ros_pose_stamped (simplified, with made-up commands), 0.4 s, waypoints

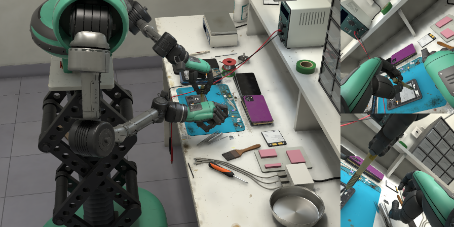R 398 -95 815, 62 1 -79, 79 2 62, 16, tips 17 25 106, 17 68 107, 6 44 74, -10 41 66, -21 39 60. L 353 3 889, 8 4 -100, -98 -16 -9, 4, tips 14 -38 124, 24 -57 125, 6 -58 125, -10 -43 56, -22 -42 51. Base. Camera 75 -1509 1888, 9 81 -58, 99 -12 -1
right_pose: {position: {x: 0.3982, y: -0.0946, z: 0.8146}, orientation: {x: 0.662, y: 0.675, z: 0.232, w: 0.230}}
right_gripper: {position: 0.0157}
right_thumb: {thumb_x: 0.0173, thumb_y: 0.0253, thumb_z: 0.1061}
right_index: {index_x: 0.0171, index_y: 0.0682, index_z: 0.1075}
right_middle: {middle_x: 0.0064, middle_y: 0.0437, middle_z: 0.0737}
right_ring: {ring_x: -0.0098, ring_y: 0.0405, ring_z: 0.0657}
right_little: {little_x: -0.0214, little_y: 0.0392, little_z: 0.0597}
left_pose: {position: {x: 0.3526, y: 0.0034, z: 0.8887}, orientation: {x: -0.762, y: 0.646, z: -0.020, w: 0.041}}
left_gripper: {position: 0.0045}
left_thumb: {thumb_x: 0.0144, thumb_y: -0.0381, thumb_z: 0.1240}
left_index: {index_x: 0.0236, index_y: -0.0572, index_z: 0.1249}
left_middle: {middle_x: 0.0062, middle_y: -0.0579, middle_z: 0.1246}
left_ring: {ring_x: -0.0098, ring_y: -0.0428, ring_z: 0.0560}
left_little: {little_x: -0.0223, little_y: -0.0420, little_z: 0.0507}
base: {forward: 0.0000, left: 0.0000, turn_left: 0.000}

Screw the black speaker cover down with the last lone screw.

right_pose: {position: {x: 0.3984, y: -0.0943, z: 0.8146}, orientation: {x: 0.662, y: 0.675, z: 0.231, w: 0.230}}
right_thumb: {thumb_x: 0.0174, thumb_y: 0.0248, thumb_z: 0.1067}
right_index: {index_x: 0.0173, index_y: 0.0683, index_z: 0.1079}
right_middle: {middle_x: 0.0064, middle_y: 0.0437, middle_z: 0.0738}
right_ring: {ring_x: -0.0098, ring_y: 0.0406, ring_z: 0.0659}
right_little: {little_x: -0.0213, little_y: 0.0394, little_z: 0.0595}
left_pose: {position: {x: 0.3513, y: 0.0062, z: 0.8863}, orientation: {x: -0.581, y: 0.813, z: -0.028, w: 0.037}}
left_gripper: {position: 0.0000}
left_thumb: {thumb_x: 0.0153, thumb_y: -0.0479, thumb_z: 0.1211}
left_index: {index_x: 0.0220, index_y: -0.0509, index_z: 0.1228}
left_middle: {middle_x: 0.0061, middle_y: -0.0526, middle_z: 0.1225}
left_ring: {ring_x: -0.0098, ring_y: -0.0429, ring_z: 0.0559}
left_little: {little_x: -0.0221, little_y: -0.0421, little_z: 0.0507}
base: {forward: -0.0001, left: 0.0000, turn_left: 0.000}
